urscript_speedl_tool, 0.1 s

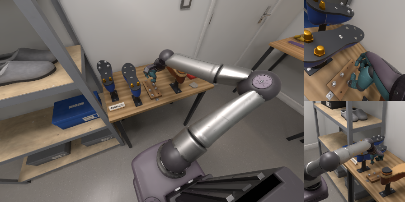R -12 502 560, 0 100 0, -63 0 78, 15, tips 17 26 106, 17 68 108, 6 43 74, -10 40 66, -21 39 60. Base. Camera 627, 0 79 61, 100 0 0

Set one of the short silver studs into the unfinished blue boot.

speedl(in_tool([-0.006, 0.000, 0.153, 0.00, 0.00, -0.56]), a=5)
rq_move(214)
set_thumb([0.000, 0.000, 0.000])
set_index([0.000, 0.000, 0.000])
set_middle([0.000, 0.000, 0.000])
set_ring([0.000, 0.000, 0.000])
set_little([0.000, 0.000, 0.000])
set_base([0.000, 0.000, 0.00])
